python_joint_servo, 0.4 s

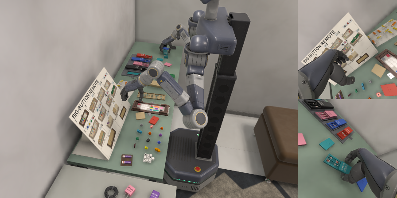R joints 96 37 -35 76 56 -91 -66, 323 -594 31, 0 0 -100, 98 19 0, 45, tips 15 17 125, 24 77 126, 6 77 126, -10 40 66, -21 39 59. L joints 93 51 -61 125 63 -94 5, 389 328 204, 1 0 -100, -99 10 -1, 60, tips 15 -9 124, 21 -84 126, 4 -84 125, -12 -85 122, -28 -87 109. Torso joints 575. Base. Camera 164 1177 915, 13 -76 -63, -98 -19 3
right.servo_j([1.671, 0.640, -0.612, 1.332, 0.977, -1.595, -1.147])
right.gripper.move(0.045)
right.move_thumb(0.015, 0.017, 0.125)
right.move_index(0.024, 0.077, 0.126)
right.move_middle(0.006, 0.077, 0.126)
right.move_ring(-0.010, 0.040, 0.066)
right.move_little(-0.021, 0.039, 0.059)
left.servo_j([1.629, 0.887, -1.062, 2.187, 1.097, -1.641, 0.084])
left.gripper.move(0.060)
left.move_thumb(0.015, -0.009, 0.124)
left.move_index(0.021, -0.084, 0.126)
left.move_middle(0.004, -0.084, 0.125)
left.move_ring(-0.012, -0.085, 0.122)
left.move_little(-0.028, -0.087, 0.109)
torso.move(0.575)
base.move(0.000, 0.000, 0.000)

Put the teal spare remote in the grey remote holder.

right.servo_j([1.668, 0.625, -0.607, 1.314, 0.969, -1.576, -1.171])
right.gripper.move(0.044)
right.move_thumb(0.015, 0.019, 0.125)
right.move_index(0.024, 0.074, 0.126)
right.move_middle(0.006, 0.074, 0.126)
left.servo_j([1.631, 0.884, -1.063, 2.187, 1.096, -1.640, 0.082])
